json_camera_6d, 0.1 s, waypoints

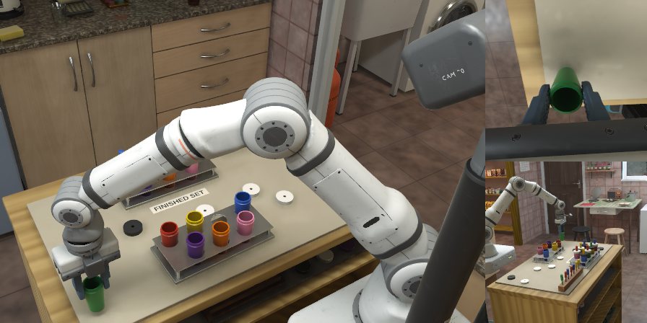R -293 246 1022, -5 79 61, 82 -31 47, 39. Base. Camera 1815, 5 -79 -61
{"arm": {"position": [-0.293, 0.246, 1.022], "rotation": [-0.564, -0.528, 0.635, 0.824, -0.310, 0.475], "gripper": 0.039}, "base": [0.000, 0.000, 0.000]}

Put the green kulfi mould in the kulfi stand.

{"arm": {"position": [-0.284, 0.226, 1.017], "rotation": [-0.566, -0.528, 0.634, 0.823, -0.314, 0.473], "gripper": 0.033}, "base": [0.000, 0.000, 0.000]}
